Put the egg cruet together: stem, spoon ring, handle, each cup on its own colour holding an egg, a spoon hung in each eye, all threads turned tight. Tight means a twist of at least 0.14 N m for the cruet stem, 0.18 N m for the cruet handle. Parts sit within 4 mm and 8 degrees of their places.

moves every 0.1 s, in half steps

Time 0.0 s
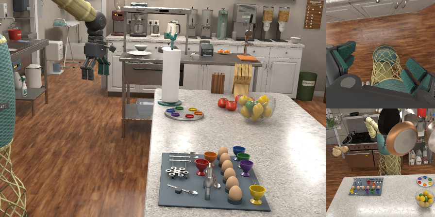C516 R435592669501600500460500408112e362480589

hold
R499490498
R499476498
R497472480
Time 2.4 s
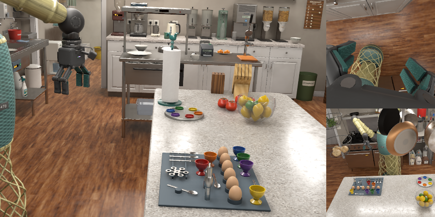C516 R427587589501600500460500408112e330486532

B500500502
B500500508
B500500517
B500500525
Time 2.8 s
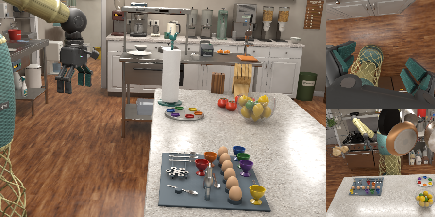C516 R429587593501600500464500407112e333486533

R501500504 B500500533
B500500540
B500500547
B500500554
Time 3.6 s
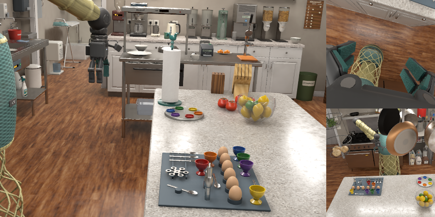C516 R444587640501600500496500400112e371486550

B500500577
R501500502 B500500580
B500500582
B500500582
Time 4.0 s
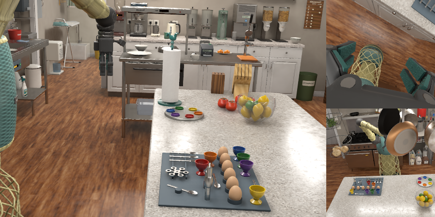C516 R444587675500600500520500402112e395486570

B500500583
B500500582
B500500582
B500500579
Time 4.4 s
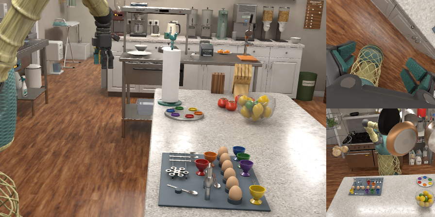C516 R436587710500600500544500410112e413486596

B500500575
B500500572
B500500566
B500500561
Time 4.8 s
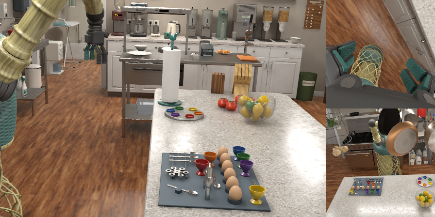C516 R422587737500600500561500421112e424486622

B500500554
R499498498 B500500549
B500500541
R501500497 B500500534
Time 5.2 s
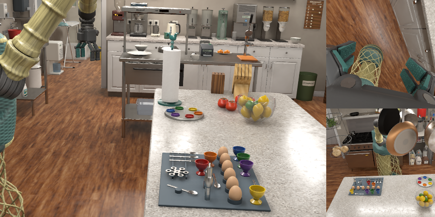C516 R410587753500600500572500430112e428486641

B500500525
B500500518
R501498497 B500500510
B503500505
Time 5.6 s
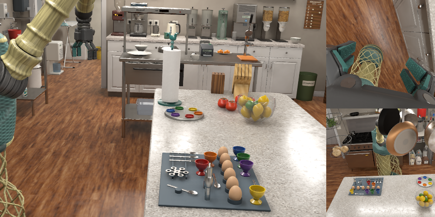C516 R406587758500600500575500434112e429486648

R499500498 B511500507
B522500514
B534501522
R501504510 B544501529
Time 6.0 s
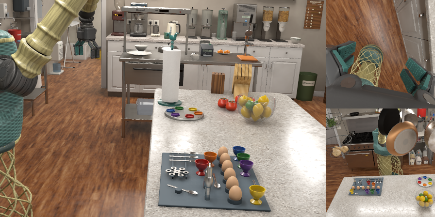C516 R407587772500600501578500438112e435486660

B551502533
B558502539
B563502541
B565502542
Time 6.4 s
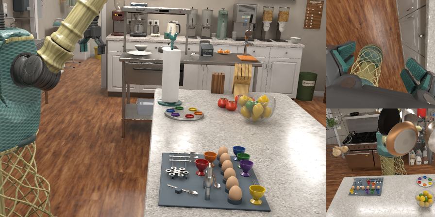C516 R409587804500600501585500447112e449486695

B564503543
B562503541
B556502535
B548501530
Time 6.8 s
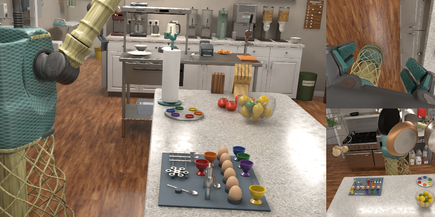C516 R407587837500600500591500458112e459486734

B538501525
B528501519
B516501510
R498498494 B506500502
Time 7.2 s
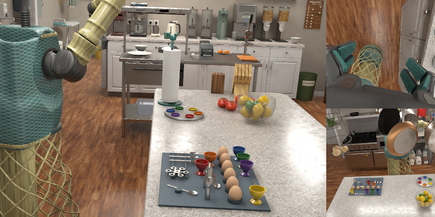C516 R405587849500600500593500462112e463486753

B502500494
B503500487
R501500502 B506500479
R503502503 B508500471
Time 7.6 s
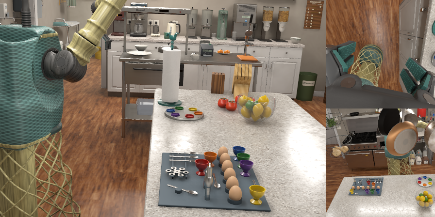C516 R412587847500600501591500458112e465486749

B510500463
B513500455
B515500448
B517499442
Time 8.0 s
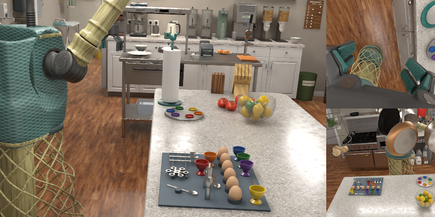C516 R431587841500600501584500446112e470486737

B519499437
R501498497 B521499432
B522499428
B523499423
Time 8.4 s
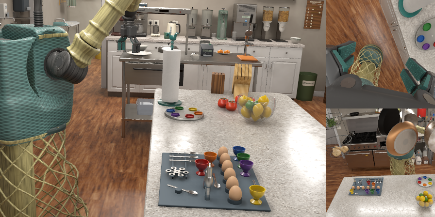C516 R459587827500600501571500430112e475486718

B524498419
B525498416
B526498417
B526498415
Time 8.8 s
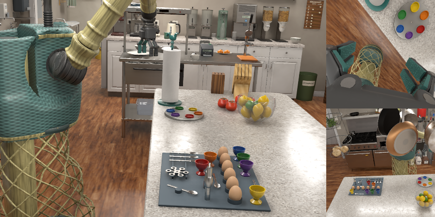C516 R486587803500600501551500414112e476486694

B525498415
B526498416
B526498417
B525498418
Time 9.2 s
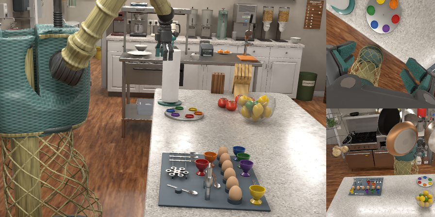C516 R508587773500600500528500404112e470486671

B523498422
B522498427
B521498432
B520498436
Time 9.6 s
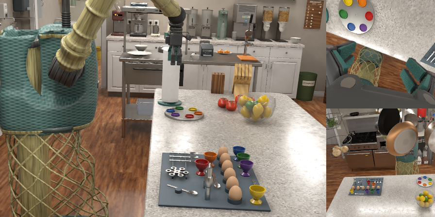C516 R520587743501600500507500400112e460486651

B518499443
B516499448
B514499454
B512499461
